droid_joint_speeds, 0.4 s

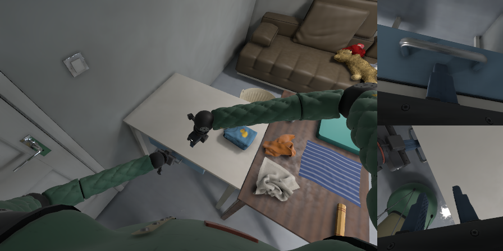R joints 72 30 -110 113 -123 62 40, 579 18 940, 8 16 -98, 80 -60 -3, 40. L joints 11 40 -57 99 6 -38 39, 603 157 715, 56 -29 -77, 45 89 0, 0. Torso joints 939. Base. Head 6 53. Camera 134 10 1689, 59 6 -81, 10 -100 0

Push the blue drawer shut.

[0.00, 0.00, 0.00, 0.00, 0.00, 0.00, 0.00, 0.64, 0.02, -0.01, 0.00, -0.02, 0.01, 0.00, -0.01, 1.00, 0.000, 0.000, 0.000, 0.000, 0.00, 0.00]
